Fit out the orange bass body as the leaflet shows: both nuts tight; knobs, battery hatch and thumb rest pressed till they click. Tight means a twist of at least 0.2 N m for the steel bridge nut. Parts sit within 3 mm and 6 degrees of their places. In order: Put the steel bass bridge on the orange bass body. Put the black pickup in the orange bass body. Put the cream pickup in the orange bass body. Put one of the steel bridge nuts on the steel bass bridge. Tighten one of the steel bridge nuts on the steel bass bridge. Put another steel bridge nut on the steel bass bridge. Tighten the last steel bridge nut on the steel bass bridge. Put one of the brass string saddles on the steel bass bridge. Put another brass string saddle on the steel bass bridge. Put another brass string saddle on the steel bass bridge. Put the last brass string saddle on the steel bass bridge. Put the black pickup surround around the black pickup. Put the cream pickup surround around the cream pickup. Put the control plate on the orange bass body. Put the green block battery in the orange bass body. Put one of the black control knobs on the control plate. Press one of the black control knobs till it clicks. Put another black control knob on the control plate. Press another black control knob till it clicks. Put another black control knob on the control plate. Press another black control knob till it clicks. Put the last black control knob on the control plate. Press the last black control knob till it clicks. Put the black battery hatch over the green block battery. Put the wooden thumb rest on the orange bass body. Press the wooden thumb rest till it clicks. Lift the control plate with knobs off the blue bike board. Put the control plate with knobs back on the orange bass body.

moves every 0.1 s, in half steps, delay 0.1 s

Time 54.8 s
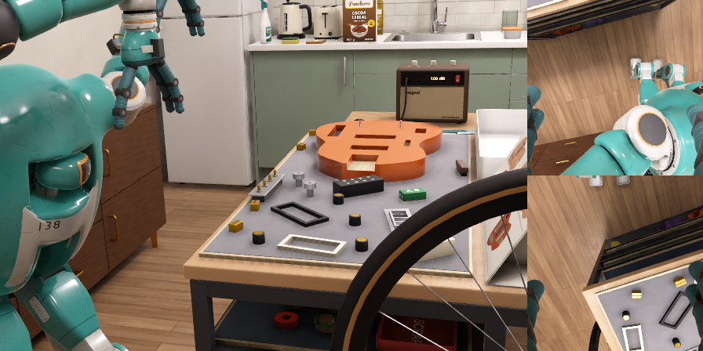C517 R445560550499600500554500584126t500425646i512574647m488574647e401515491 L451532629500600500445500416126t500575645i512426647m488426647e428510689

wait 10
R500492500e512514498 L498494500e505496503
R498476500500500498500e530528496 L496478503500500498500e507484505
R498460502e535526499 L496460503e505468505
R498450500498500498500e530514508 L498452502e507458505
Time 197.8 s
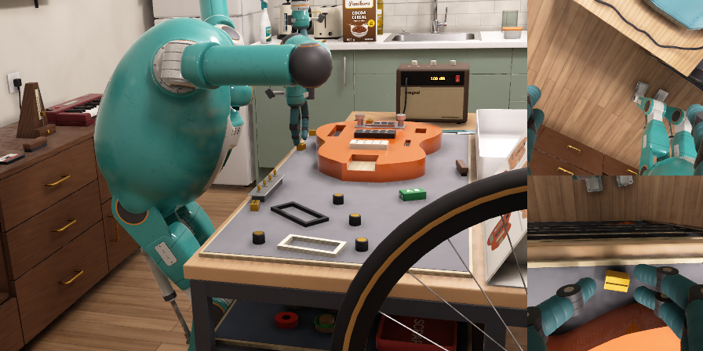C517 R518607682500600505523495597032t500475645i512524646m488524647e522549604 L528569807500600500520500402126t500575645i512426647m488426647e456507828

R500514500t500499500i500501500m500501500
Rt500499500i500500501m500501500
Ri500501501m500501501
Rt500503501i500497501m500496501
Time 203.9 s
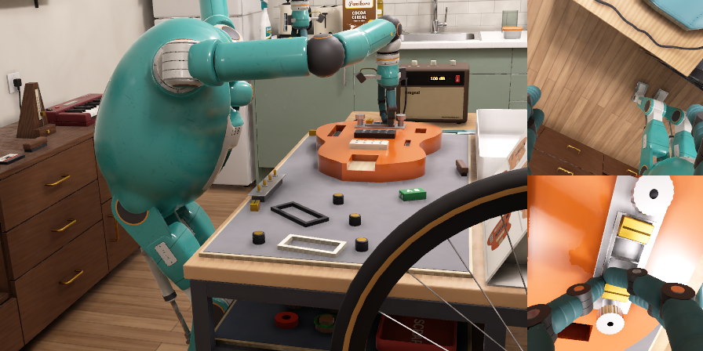C517 R579598690504600507496493600010t500482646i512499642m488519647e531547627 L528569807500600500520500402126t500575645i512426647m488426647e456507828

Rt500497499i500505500m500504500
Rt500493499i500515502m500508500
Rt500493500i500519503m500508500
Rt500497501i500517504m500505500
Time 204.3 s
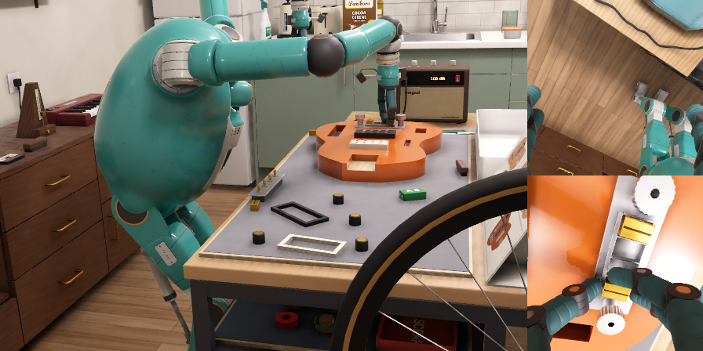C517 R579599690503600507496493600021t500477645i512507643m488524647e531547627 L528569807500600500520500402126t500575645i512426647m488426647e456507828

Ri500511503m500499500
Ri500506502m500497500
Ri500505501m500497500
Ri500505501m500498500
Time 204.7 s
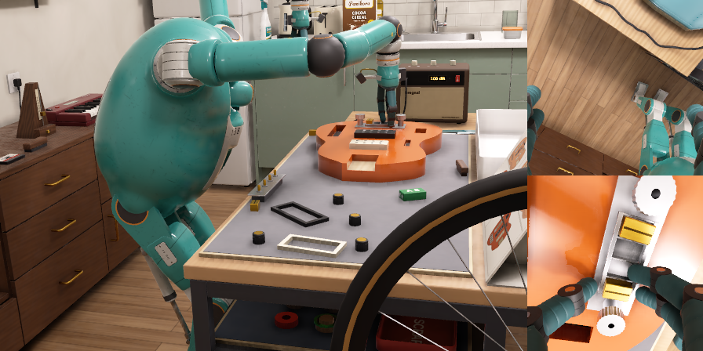C517 R579599690503600507496493600029t500475646i512519646m488525647e531547627 L528569807500600500520500402126t500575645i512426647m488426647e456507828

Ri500506501
Ri500507501
R498488498t500499500i500508501m500501500
R494470493t500501500i500506502m500499500
R477464468t500503499i500498500m500498499e490476463
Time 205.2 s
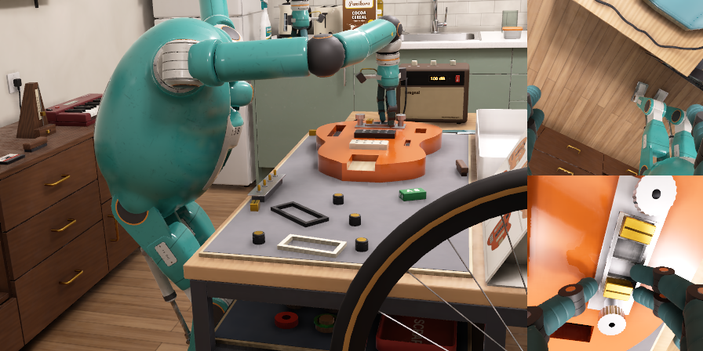C517 R578597690503600507496493600032t500475646i512525646m488524647e531545626 L528569807500600500520500402126t500575645i512426647m488426647e456507828

R452472435500500502500t500508498i500492499m500495499e476480423
R436482407501498506500t500501500i500496499m500499500
R430488398502498510500i500499500
R427496397500498512500
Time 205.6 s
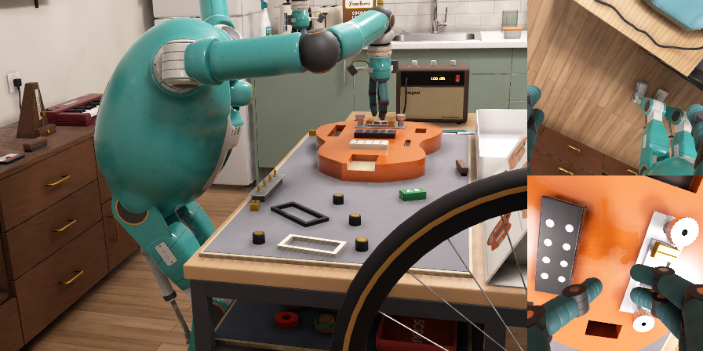C517 R568591675501600508495492600024t500479645i512521646m488521646e523543607 L528569807500600499520499402126t500575645i512426647m488426647e456507828

R425498397501498514500
R425500395501498516500t500499500e432496410
R427502395501496516500e425492416
R427504397501496516500
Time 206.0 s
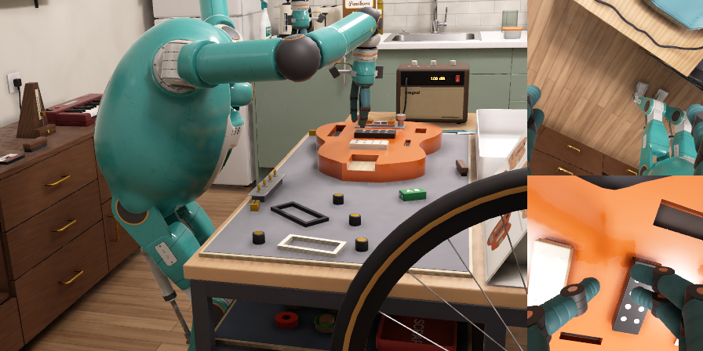C517 R552591653492599509495491599027t500477645i512522646m488522646e509542587 L528569807500600499520499402126t500575645i512426647m488426647e456507828

R427504397501498516500
R427506397501498516500
R427508397501496516500
R425508397501496516500
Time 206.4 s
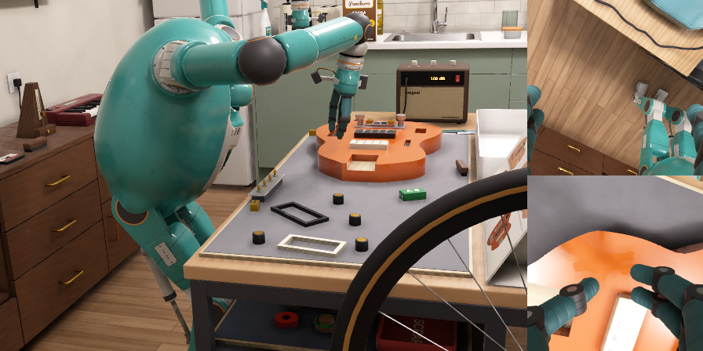C517 R536592631481598510494489599028t500477645i512522646m488522646e489541573 L528569807500600499520499402126t500575645i512426647m488426647e456507828

R428508399501498516500
R428510399501498516500
R427512397501496514500
R427512397501496514500
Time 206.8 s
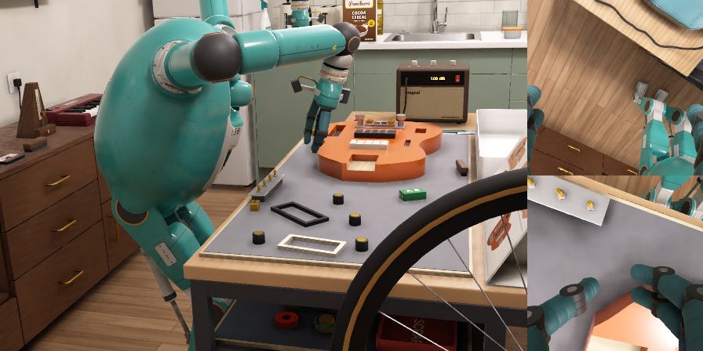C517 R520594609470595511493486599028t500477645i512522646m488522646e469536567 L528569807500600499520499402126t500575645i512426647m488426647e456507828

R428512399500498512500
R428514399500498512500
R428518399500498510500
R430520402500498508500
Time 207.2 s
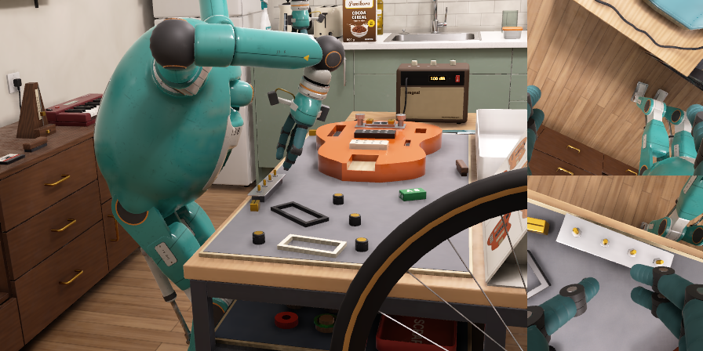C517 R504596587461592512493484598028t500477645i512522646m488522646e452528567 L528569807500600499520499402126t500575645i512426647m488426647e456507828

R434522408
R448524425
R467526452e480496502
R485520477
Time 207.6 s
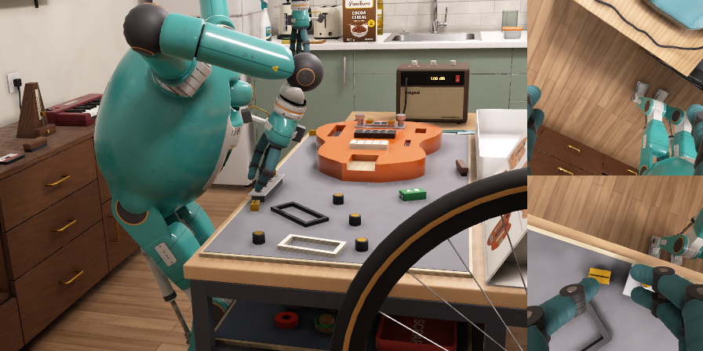C517 R491601569459590512493484598028t500477645i512522646m488522646e444524569 L528569807500600499520500402126t500575645i512426647m488426647e456507828

R496510493
hold
hold
hold
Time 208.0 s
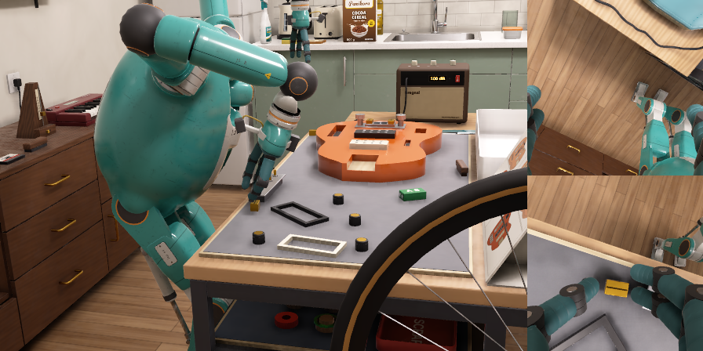C517 R490603567459591511492484598028t500477645i512522646m488522646e444524568 L528569807500600500520500402126t500575645i512426647m488426647e456507828

R500512502
R500524502500498500500
R498528502
R500524502
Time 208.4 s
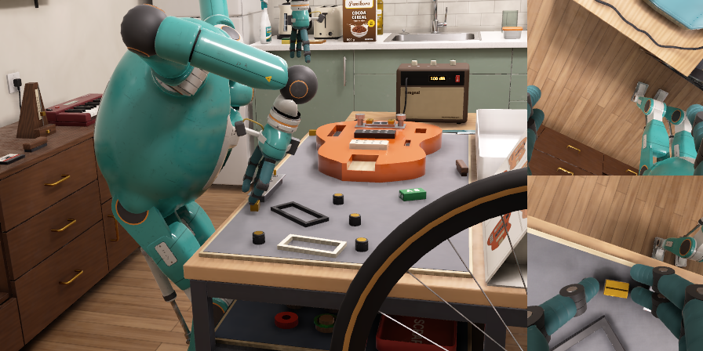C517 R490607567459590511491484598028t500477645i512522646m488522646e445525568 L528569807500600500520500402126t500575645i512426647m488426647e456507828

R500514500
hold
hold
Rt500504500i500496500m500497501
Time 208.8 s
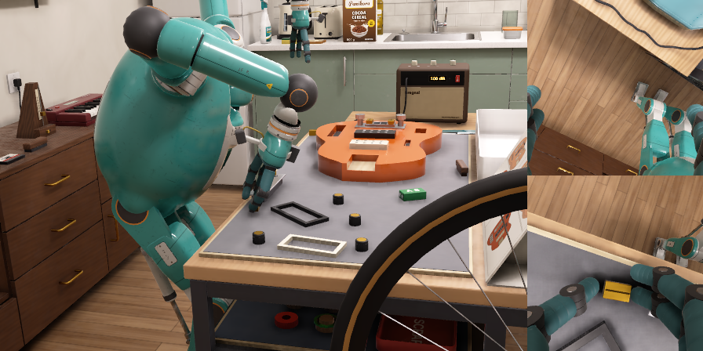C517 R490609567459591511491484598027t500477645i512522646m488521646e445525568 L528569807500600500520500402126t500575645i512426647m488426647e456507828

Rt500505500i500495500
Rm500496500
Rt500505500i500495500m500494500
Rt500499500i500495500m500499500
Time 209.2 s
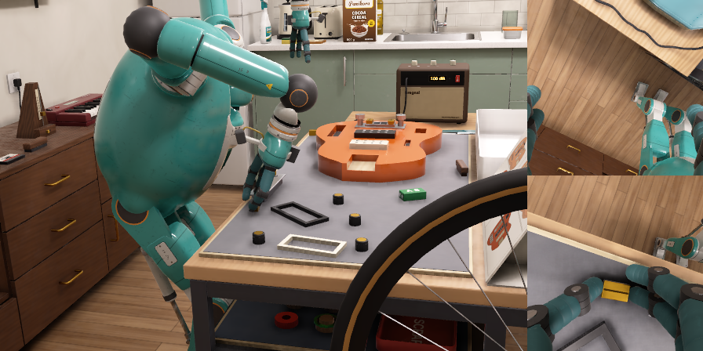C517 R490609567459591511491484598020t500481646i512517647m488519647e445525568 L528569807500600500520500402126t500575645i512426647m488426647e456507828

Rt500499500i500495500
Ri500495500
Ri500495500
Ri500495500
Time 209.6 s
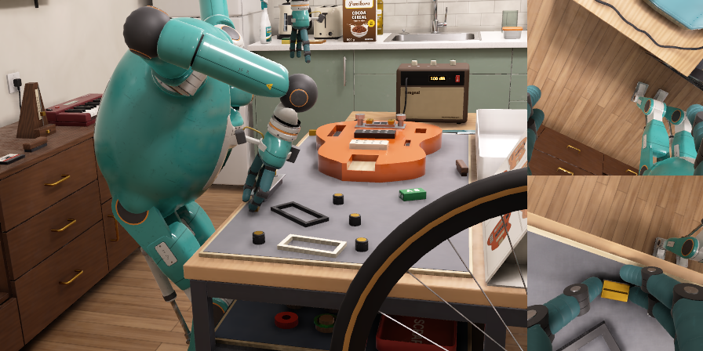C517 R490609567459591511491485598018t500480646i512511647m488519647e445525568 L528569807500600500520500402126t500575645i512426647m488426647e456507828

Ri500495500
Ri500495500
Rt500503499i500499499m500496499
Rt500508497i500496497m500493497
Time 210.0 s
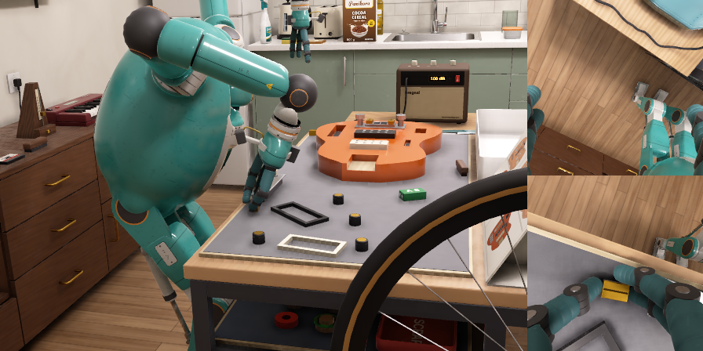C517 R490609567459591511491485598015t500480646i512506647m488519647e445525568 L528569807500600500520500402126t500575645i512426647m488426647e456507828

Rt500512495i500494496m500490496
Rt500511496m500490497
Rm500489497
Rm500488496
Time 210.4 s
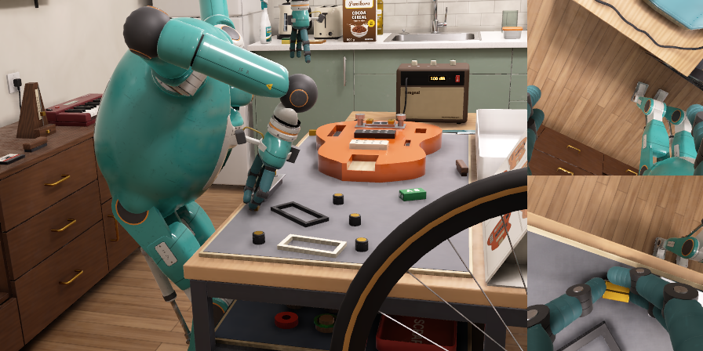C517 R490609567459591511491485598009t500484644i512501643m488519647e445525568 L528569807500600500520500402126t500575645i512426647m488426647e456507828

Ri500499500m500487495
Ri500499500m500486495
R500496502t500509497
R506478507i500499500
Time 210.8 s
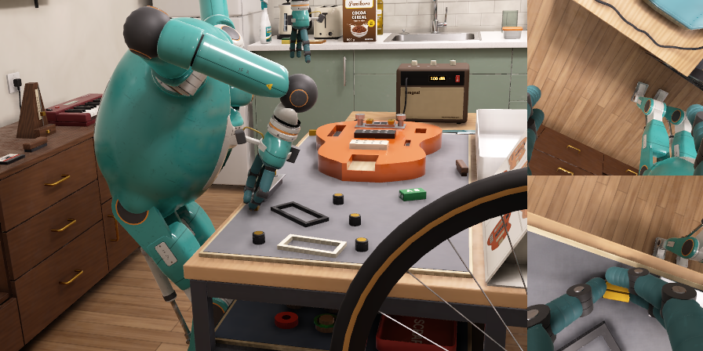C517 R490609567459591511491485598008t500484644i512500643m488519647e445525568 L528569807500600500520500402126t500575645i512426647m488426647e456507828

R512458518
R529442543
R546432566
R560436583500502498500
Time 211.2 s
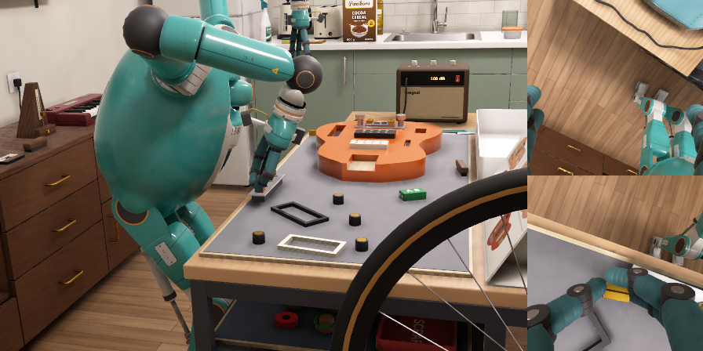C517 R496598576459591510491485598008t500484644i512499643m488519647e447525568 L528569807500600500520500402126t500575645i512426647m488426647e456507828

R566444592
R570454598499504496500
R572460599501504496500
R572466601501504496500
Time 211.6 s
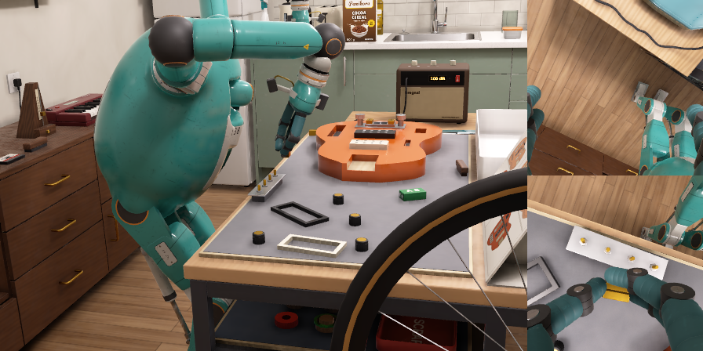C517 R511587596462592511493486599008t500484644i512499643m488519647e462531566 L528569807500600500520500402126t500575645i512426647m488426647e456507828

R574470601499504496500
R575476603499504496500e609524524
R573480603499506496500
R573482605499506494500
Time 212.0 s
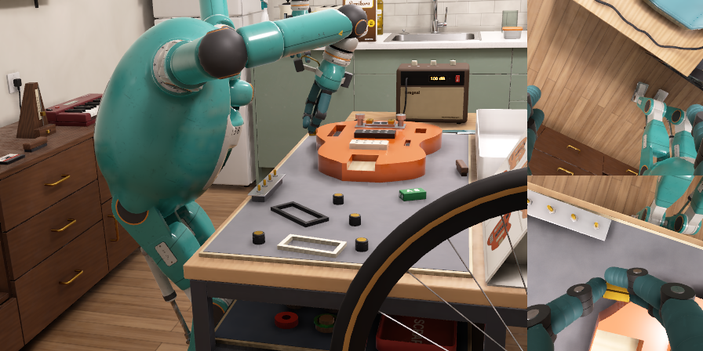C517 R526581619465593511496487599008t500484644i512499643m488519647e485537572 L528569807500600500520500402126t500575645i512426647m488426647e456507828

R573486605499504494500e600496557
R575488605499504494500e593490564
R573492605499504494500e591496573
R573496605e582486581
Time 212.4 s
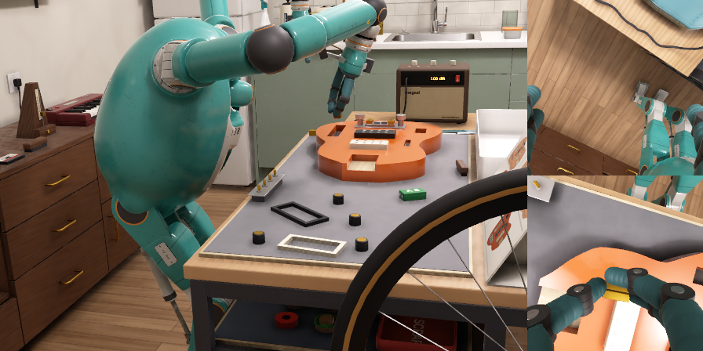C517 R542579641468594510498489599008t500484644i512499643m488519647e506537586 L528569807500600500520500402126t500575645i512426647m488426647e456507828

R573500605499504496500e573480587
R574504607499504494500i500499500m500485495e571490595
R572512608e566502603
R571518606501502496500e557506605
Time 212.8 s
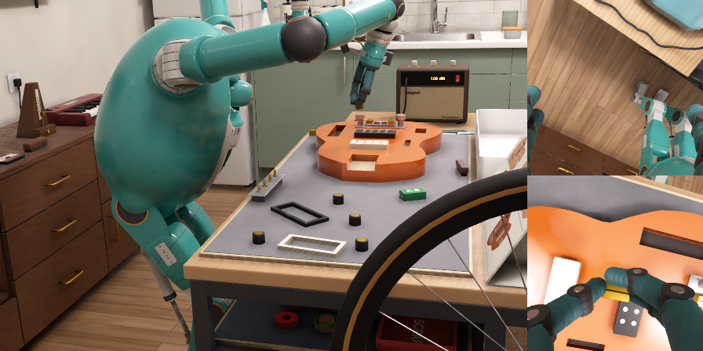C517 R558580664471595510500490599008t500484644i512499643m488519647e522535607 L528569807500600500520500402126t500575645i512426647m488426647e456507828

R568526602e550508612
R564536599
R555544589
R538546564
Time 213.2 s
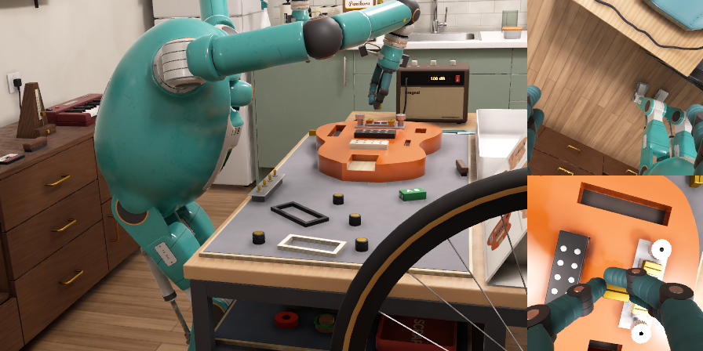C517 R571587686471595510500490599008t500484644i512498643m488519647e531538631 L528569807500600500520500402126t500575645i512426647m488426647e456507828

R522538538
R510522516
hold
hold
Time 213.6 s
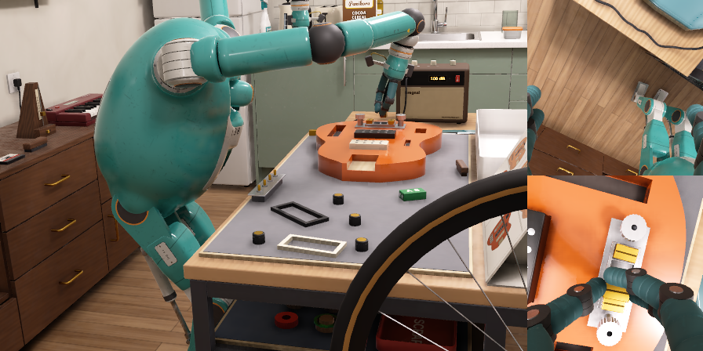C517 R574592691472595510500490599008t500484644i512498643m488519647e532541638 L528569807500600500520500402126t500575645i512426647m488426647e456507828

hold
R500502500
R500508500
R500512502498500500500
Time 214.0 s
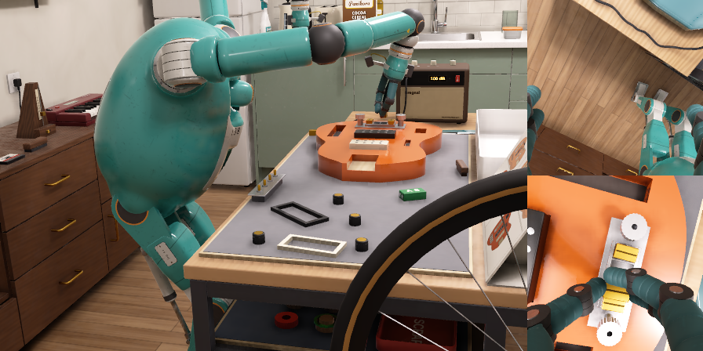C517 R574593691472596510500489599008t500484644i512498643m488519647e532542638 L528569807500600500520500402126t500575645i512426647m488426647e456507828

R498512502
R500510502
R502510502
R503508504500500502500
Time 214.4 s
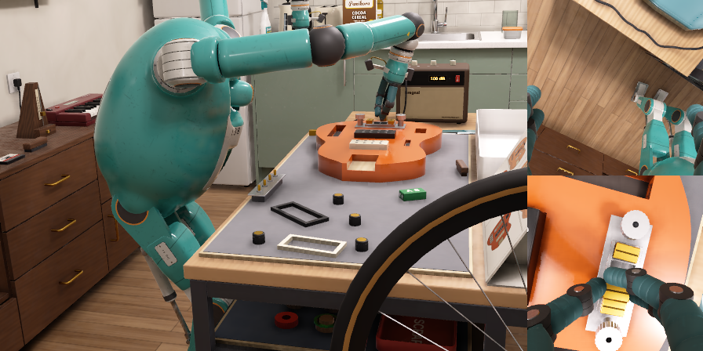C517 R574595691472596510500490600008t500484644i512498643m488519647e533542638 L528569807500600500520500402126t500575645i512426647m488426647e456507828

R501506504
R499504504
R497502505
R500504502507500505500
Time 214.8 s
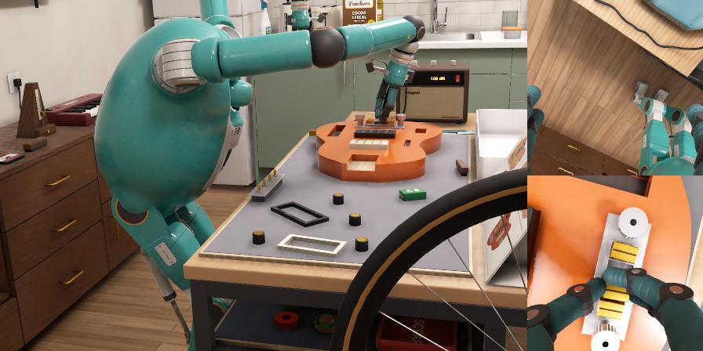C517 R574596692471595510500490600008t500484644i512498643m488519647e533544640 L528569807500600500520500402126t500575645i512426647m488426647e456507828

R505506495517500513500
R505508493519500514500
R503508495515500511500
R502504498
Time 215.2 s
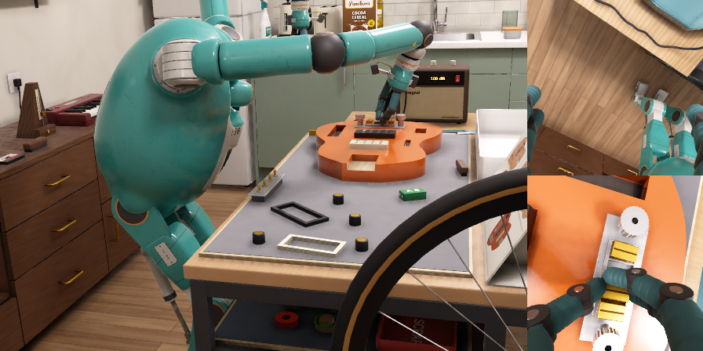C517 R575598691463591521502479598008t500484645i512498643m488519647e533547640 L528569807500600500520500402126t500575645i512426647m488426647e456507828

R500502500502500502500
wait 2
Rt500506498m500489496
R500500500t500502500m500497499
Rt500499500i500501500m500501500
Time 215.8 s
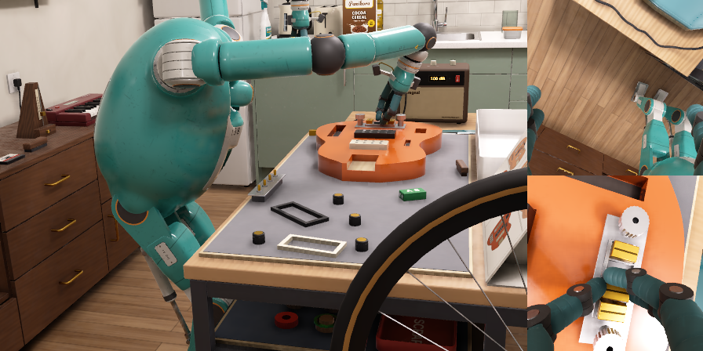C517 R575598691462590521502478597008t500484645i512498643m488519647e533548640 L528569807500600500520500402126t500575645i512426647m488426647e456507828

Rt500498500i500503500m500502500
Rt500496500i500504500m500503500
Rt500495500i500507501m500504500
Rt500491501i500519503m500505500
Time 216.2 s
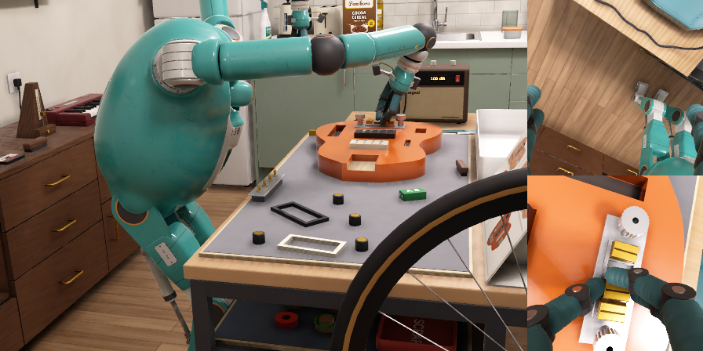C517 R575598691462590521502478597014t500481645i512501643m488522647e533548640 L528569807500600500520500402126t500575645i512426647m488426647e456507828

Ri500519503m500502499
Rt500498500i500516502m500499499
Rt500501500i500509501
hold
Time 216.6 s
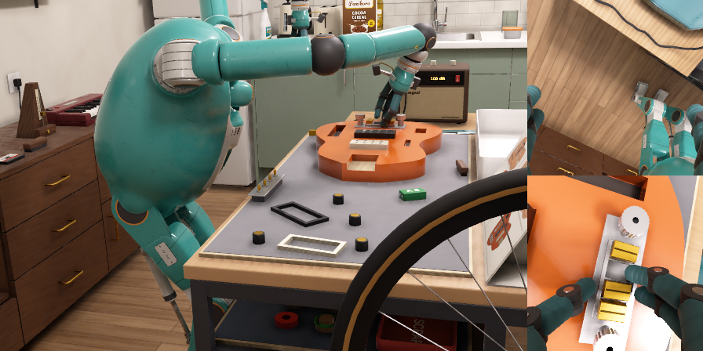C517 R575598691462590521502478597031t500474645i512520646m488524646e533548640 L528569807500600500520500402126t500575645i512426647m488426647e456507828

hold
hold
R502498500
R500492500t500499500i500502500m500501500
R496474503
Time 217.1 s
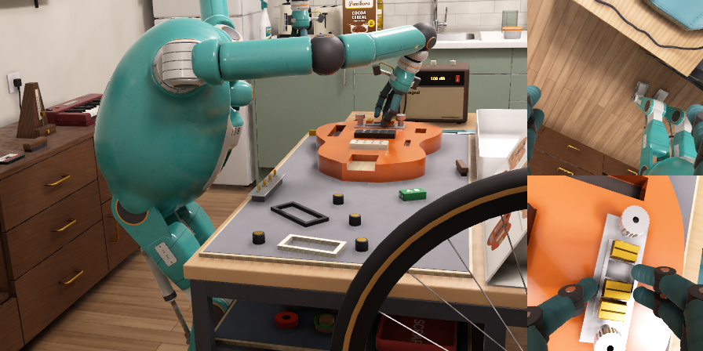C517 R575597691462590521502478597031t500475645i512523646m488524646e533547640 L528569807500600500520500402126t500575645i512426647m488426647e456507828

R491458506500502498500
R478458513498518492500t500499500e494472452
R463468520498534488500e488474425
R455476522497540486500e484478424
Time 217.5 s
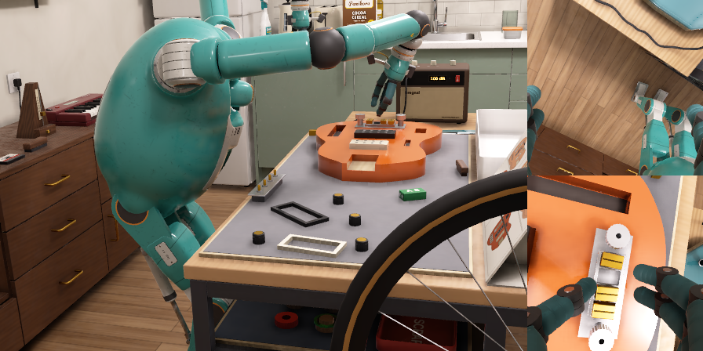C517 R571589694470592524513479597033t500474645i512524646m488525646e532542631 L528569807500600499520500402126t500575645i512426647m488426647e456507828

R452480526496548482500e481474430
R451490529492564479500e477456439
R449498529487576476500e477442460
R447502529483578477500e484438493
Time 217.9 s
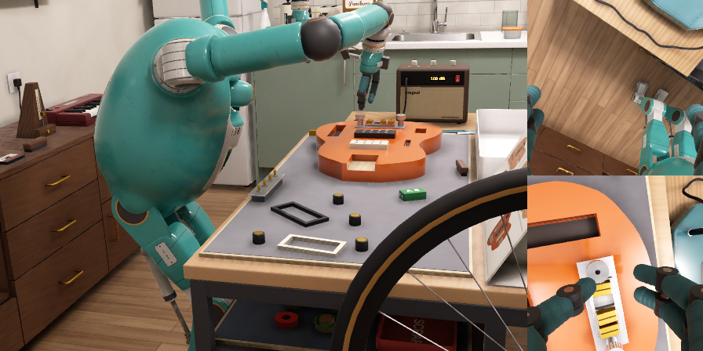C517 R561587700497597525551480584033t500474645i512524646m488525646e527533619 L528569807500600499520500402126t500575645i512426647m488426647e456507828

R449508531482578481500e493442526
R452510533478582484500
R452514535472586485500
R449518537469590488500
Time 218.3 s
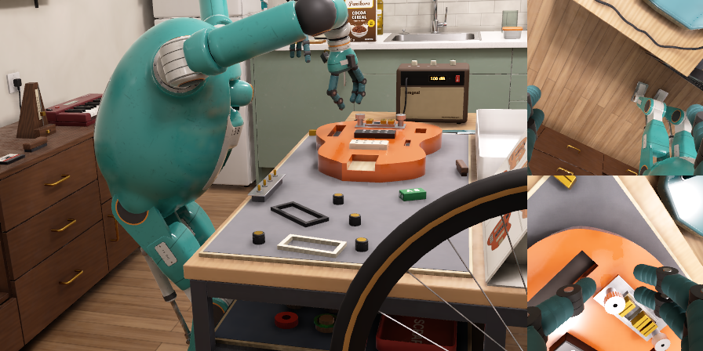C517 R551589706519598503587482545033t500474645i512524646m488525646e527521631 L528569807500600500520500402126t500575645i512426647m488426647e456507828

R445522542466596495500e500474647
R442528545463600500500e486486660 Le500498500
R435538548466592505500e481510653
R433548549471576508500e483534622
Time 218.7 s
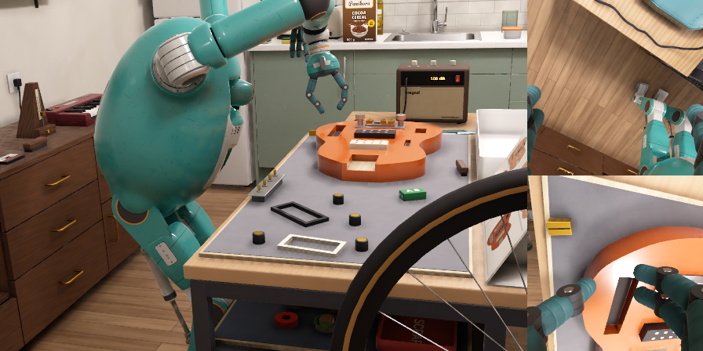C517 R538595715509593465597484482033t500474645i512524646m488525646e525519663 L528569807500600500520500402126t500575645i512426647m488426647e456507828

R446548536485546505500
R468540521
R485524507500502500500
hold
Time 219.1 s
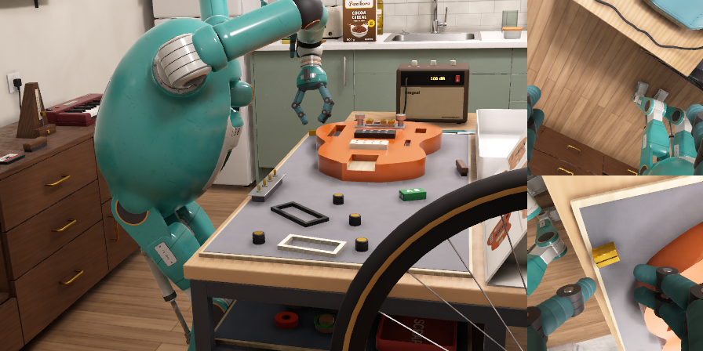C517 R530603720499591458592484464033t500474645i512524646m488525646e524525674 L528569807500600500520500402126t500575645i512426647m488426647e456507828

hold
R498514502i500501500
R497526505502498500500t500504499i500498500m500497500
R498530502t500502500i500499500m500499500
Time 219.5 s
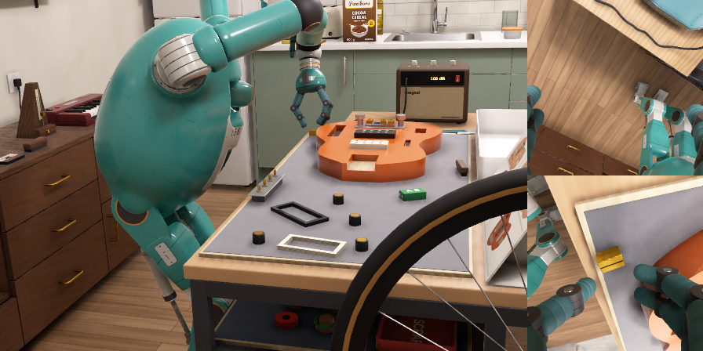C517 R530606720500591458592484465033t500475645i512525646m488524646e524526675 L528569807500600500520500402126t500575645i512426647m488426647e456507828

R500526500500498500500t500504499i500497500m500497499
R500516500t500499500i500501500m500501500
Ri500500501m500500501
Rm500501501
